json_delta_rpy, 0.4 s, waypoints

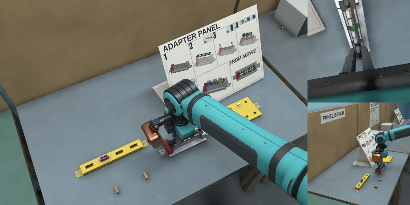R 553 151 71, 0 0 -100, -99 -12 0, 15. Camera 124 390 965, 54 -20 -82, -34 -94 0

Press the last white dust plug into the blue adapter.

{"arm": {"position": {"x": 11.4, "y": -36.1, "z": 21.3}, "rotation": {"roll": 1.8, "pitch": -8.4, "yaw": -0.1}, "grip": 0.18}}
